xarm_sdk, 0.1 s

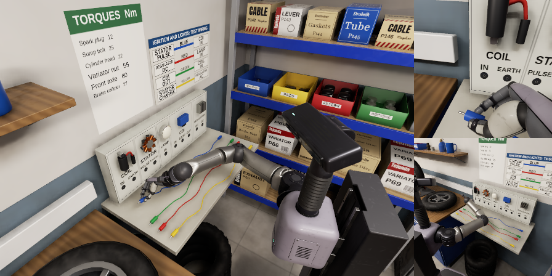R 636 -30 71, 35 60 -72, 84 -54 -4, 2, tips 13 28 104, 14 49 105, 5 38 53, -9 36 47. Base. Camera 234 553 810, 20 -80 -56, -97 -25 1
arm.set_servo_cartesian([636.4, -30.1, 71.0, -177.1, -43.6, 55.5])
arm.set_gripper_position(25)
arm.move_thumb(12.6, 28.4, 104.2)
arm.move_index(13.9, 49.2, 105.4)
arm.move_middle(5.0, 37.5, 52.8)
arm.move_ring(-8.5, 35.8, 46.7)
base.move(0.0, 0.0, 0.0)

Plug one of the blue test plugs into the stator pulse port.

arm.set_servo_cartesian([634.9, -60.2, 87.4, -173.1, -44.8, 36.7])
arm.set_gripper_position(0)
arm.move_thumb(13.7, 38.9, 100.9)
arm.move_index(15.2, 38.8, 101.5)
arm.move_middle(5.0, 37.5, 52.7)
base.move(0.1, 0.2, 0.0)
